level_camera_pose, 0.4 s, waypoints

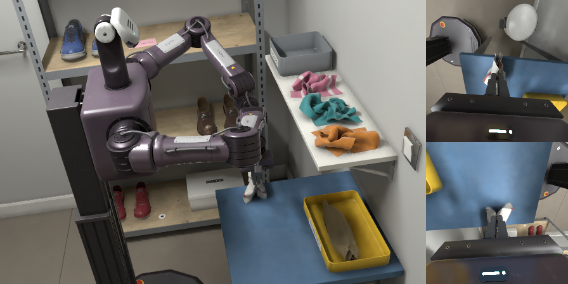R 49 1106 1342, -1 99 14, -99 0 -12, 2. L 38 1079 1443, 2 99 -14, 99 0 12, 4. Base. Camera 1207, -5 57 82, 100 9 0
R512776586499599514401500488002 L509770611502599486599500512004 B500500500

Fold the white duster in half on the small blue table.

R512781586498599513401499489000 L509774611502599487599500512006
